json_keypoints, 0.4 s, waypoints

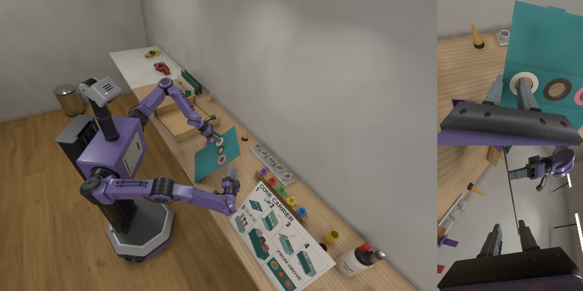R 654 8 194, 5 98 19, -71 -10 69, 37. L 560 265 174, 72 11 -69, 15 -99 0, 32. Base. Camera 565 -686 1065, 0 70 -71, 100 7 7
{"right": {"points": [648.0, -110.0, 171.0, 674.3, 10.5, 174.0, 633.9, 5.0, 213.3]}, "left": {"points": [474.1, 251.8, 256.4, 563.9, 238.8, 173.6, 556.3, 290.3, 173.7]}, "base": [0.0, 0.0, 0.000]}

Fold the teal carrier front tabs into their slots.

{"right": {"points": [641.1, -43.5, 195.0, 665.5, 77.3, 198.0, 624.9, 71.3, 236.9]}, "left": {"points": [474.2, 251.9, 256.4, 561.5, 254.6, 173.5, 558.6, 274.4, 173.5]}}
